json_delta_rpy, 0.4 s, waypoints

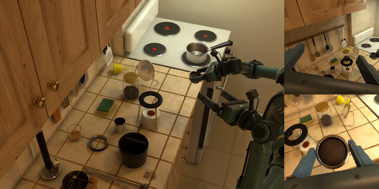R 491 -222 261, 81 -14 -57, -17 -99 0, 69. L 359 243 568, 82 -57 -7, -55 -74 -39, 110. Base. Camera 295 1106 1329, 25 -70 -67, -94 -34 0

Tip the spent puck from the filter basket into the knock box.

{"right": {"position": {"x": -0.2, "y": -0.3, "z": 0.0}, "rotation": {"roll": 0.0, "pitch": 0.0, "yaw": 0.2}, "grip": 0.50}, "left": {"position": {"x": -0.3, "y": -0.2, "z": 0.2}}, "base": {"forward": 2.1, "left": 1.1, "turn_left": 0.5}}
